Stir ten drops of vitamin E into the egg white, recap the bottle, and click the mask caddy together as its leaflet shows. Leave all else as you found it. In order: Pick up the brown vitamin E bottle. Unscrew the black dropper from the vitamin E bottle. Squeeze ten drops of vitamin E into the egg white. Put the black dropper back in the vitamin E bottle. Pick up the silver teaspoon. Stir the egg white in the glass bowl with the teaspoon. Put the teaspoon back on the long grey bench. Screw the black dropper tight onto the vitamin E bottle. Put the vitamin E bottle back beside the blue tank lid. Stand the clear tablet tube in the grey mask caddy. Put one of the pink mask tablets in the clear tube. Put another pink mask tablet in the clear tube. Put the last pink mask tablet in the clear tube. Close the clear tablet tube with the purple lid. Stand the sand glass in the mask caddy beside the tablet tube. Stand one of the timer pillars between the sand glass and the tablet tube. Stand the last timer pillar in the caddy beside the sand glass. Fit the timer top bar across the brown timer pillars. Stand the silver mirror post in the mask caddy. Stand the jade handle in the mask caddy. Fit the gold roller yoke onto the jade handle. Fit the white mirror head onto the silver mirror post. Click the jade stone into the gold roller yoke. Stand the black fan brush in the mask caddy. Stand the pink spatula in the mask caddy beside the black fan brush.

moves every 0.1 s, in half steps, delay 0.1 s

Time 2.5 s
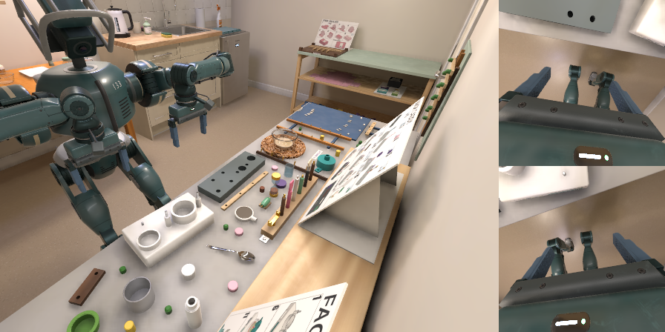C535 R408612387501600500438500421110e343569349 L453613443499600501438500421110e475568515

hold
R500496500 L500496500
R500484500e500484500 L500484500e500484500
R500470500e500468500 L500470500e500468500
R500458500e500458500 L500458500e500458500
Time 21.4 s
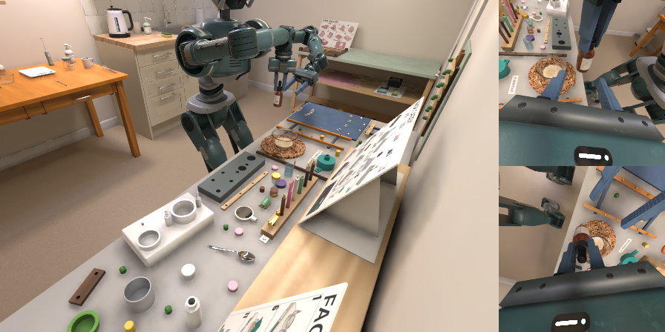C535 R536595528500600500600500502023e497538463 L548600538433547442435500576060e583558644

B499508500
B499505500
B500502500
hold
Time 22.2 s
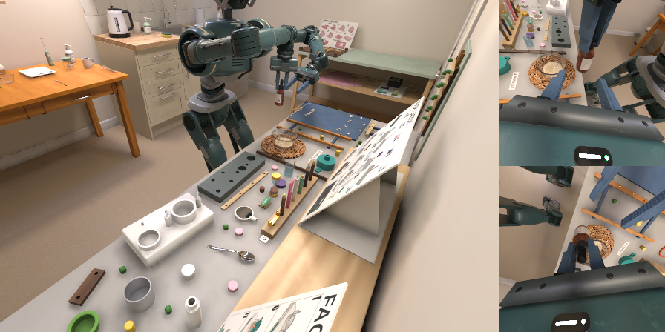C535 R538595531500600500600500502023e499538466 L550600541433547442435500576060e584558647

R494488502 L491500502500498500500
R494496502 L492500503
R496508501
R500510500
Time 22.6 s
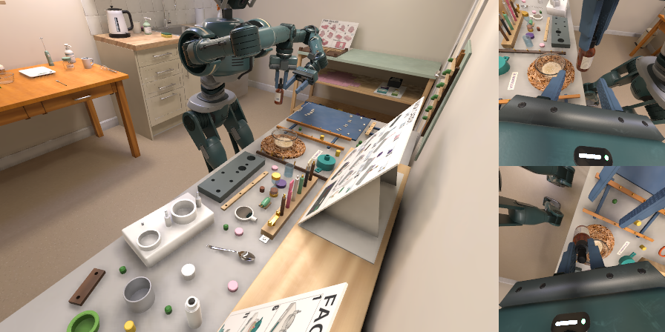C535 R537594531500600500600500502023e498537466 L549600542434547442434500575060e584558648

hold
hold
hold
L488504491
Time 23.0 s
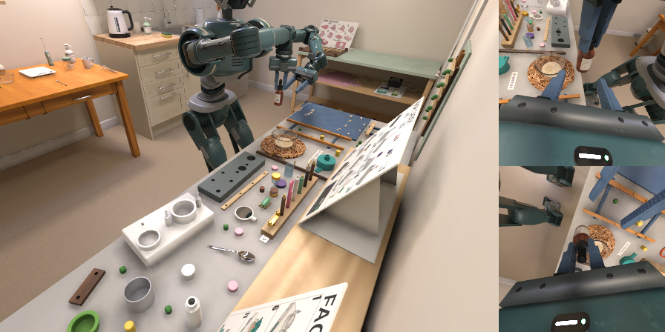C535 R537595531500600500600500502023e499538466 L549600542434547442434500575060e584558648

L478510484500500500490
L467518477
L461522469
L459524466
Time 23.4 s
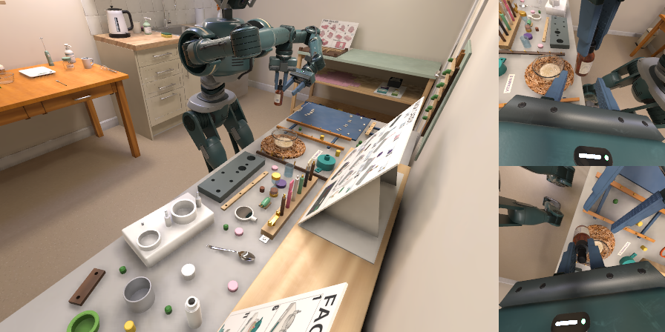C535 R537595531500600500600500502023e499538466 L544602539434547442434500575050e585558644

L463524468
L472522473
L480516480
L490508490
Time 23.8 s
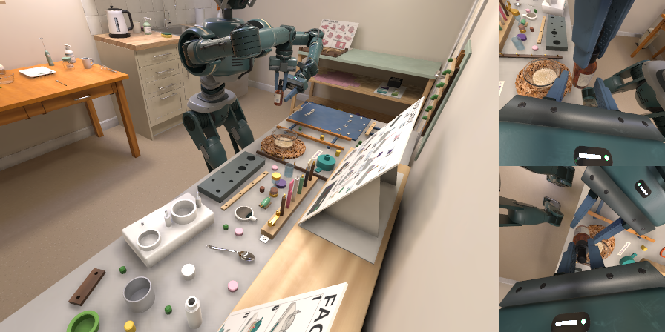C535 R537595531500600500600500502023e499538466 L536607532433547442434500575050e588560635

hold
hold
L500500500500500500460
L500500500500500500460
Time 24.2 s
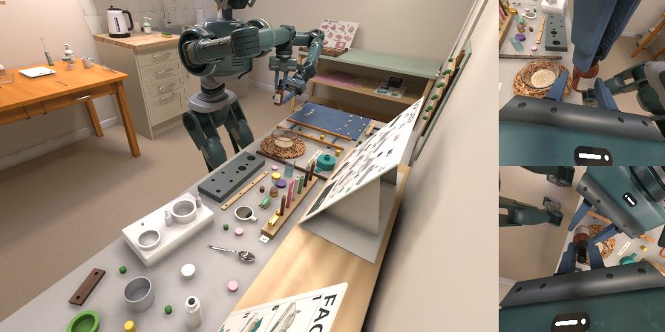C535 R537595532500600500600500502023e499538466 L535608531434547442434500575050e589560633

L500500500500500500460
L500498500500500500464
hold
hold
